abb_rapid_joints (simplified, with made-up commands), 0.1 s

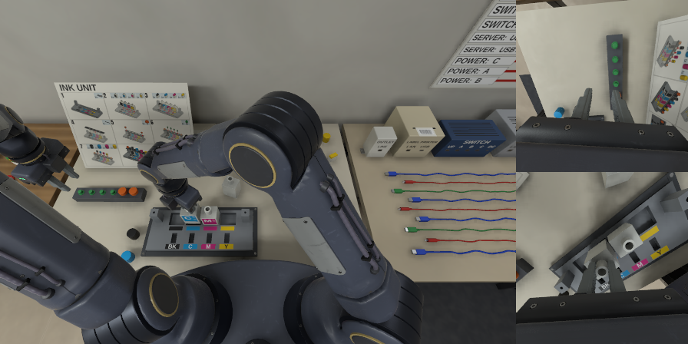R joints -58 62 -3 84 -11 52 97, 327 204 913, 0 0 -100, -54 -84 0, 18. L joints 22 22 -24 89 -6 56 39, 378 527 974, 0 0 -100, 99 -17 0, 32. Torso joints 541. Base. Head 0 57. Camera 42 3 1544, 54 0 -84, 0 -100 0
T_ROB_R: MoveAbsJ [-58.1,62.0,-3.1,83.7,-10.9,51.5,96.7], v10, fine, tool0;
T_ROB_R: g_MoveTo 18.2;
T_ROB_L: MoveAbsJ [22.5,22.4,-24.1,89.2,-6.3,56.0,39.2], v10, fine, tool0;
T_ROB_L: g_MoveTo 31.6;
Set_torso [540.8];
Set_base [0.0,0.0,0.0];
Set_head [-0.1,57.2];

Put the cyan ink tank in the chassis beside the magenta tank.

T_ROB_R: MoveAbsJ [-58.0,62.6,-3.0,83.7,-11.0,51.0,96.4], v30, fine, tool0;
T_ROB_R: g_MoveTo 0.0;
Set_base [0.1,0.0,0.0];
